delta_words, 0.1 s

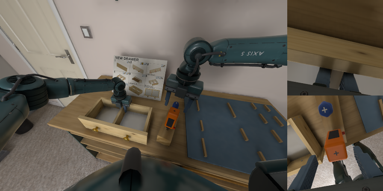R 131 296 266, -4 100 -4, 89 2 -46, 66. L -128 498 410, 1 100 3, 96 0 -26, 14. Base. Head -5 42. Camera 549, 0 67 74, 100 0 0

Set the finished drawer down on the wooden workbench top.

R right 0 tipaway 0 L down 10 away 3 tipnear 2 close 14 B500500500 E499500
